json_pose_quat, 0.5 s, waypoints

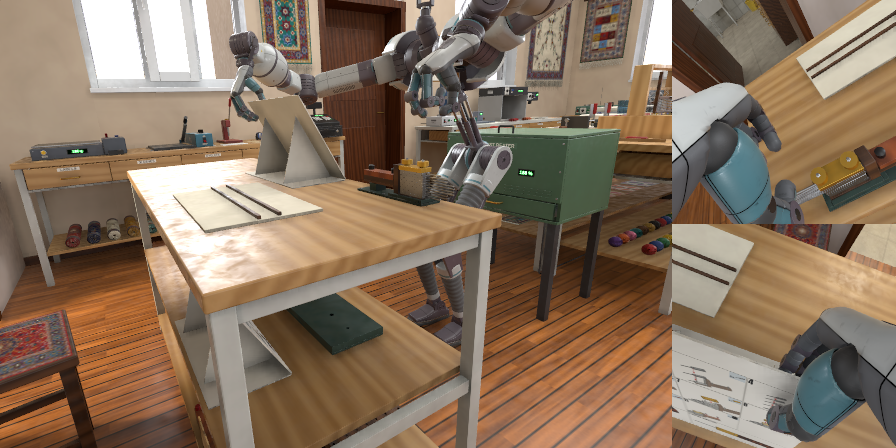R 761 -151 1046, -51 21 -83, 86 8 -50, 30, tips 22 33 154, 30 83 155, 6 83 155. L 556 586 1012, -1 0 -100, -99 -12 1, 23, tips 24 -27 133, 25 -88 135, 9 -54 93. Camera 1108 1272 1034, -39 -88 -29, -91 42 -4
{"right": {"position": [0.761, -0.151, 1.046], "rotation": [0.267, -0.668, -0.686, 0.107], "gripper": 0.030, "thumb": [0.022, 0.033, 0.154], "index": [0.030, 0.083, 0.155], "middle": [0.006, 0.083, 0.155]}, "left": {"position": [0.556, 0.586, 1.012], "rotation": [0.002, 0.748, -0.664, -0.004], "gripper": 0.023, "thumb": [0.024, -0.027, 0.133], "index": [0.025, -0.088, 0.135], "middle": [0.009, -0.054, 0.093]}}

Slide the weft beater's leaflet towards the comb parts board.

{"right": {"position": [0.795, -0.166, 1.105], "index": [0.030, 0.084, 0.155]}, "left": {"gripper": 0.024}}
